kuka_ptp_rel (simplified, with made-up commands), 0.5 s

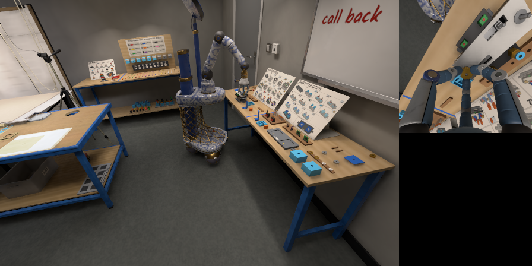R joints 11 18 6 126 -2 37 -37, 414 -36 810, 0 1 -100, 83 55 0, 19, tips 0 -16 146, 17 9 146, -14 10 146. Torso joints 431. Base. Camera 429 -1674 1392, -25 81 -53, 97 24 -9

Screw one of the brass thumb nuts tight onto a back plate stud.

PTP_REL {A1 -10.48, A2 -0.14, A3 -11.80, A4 0.36, A5 6.52, A6 -0.29, A7 52.21}
GRIP(4.2)
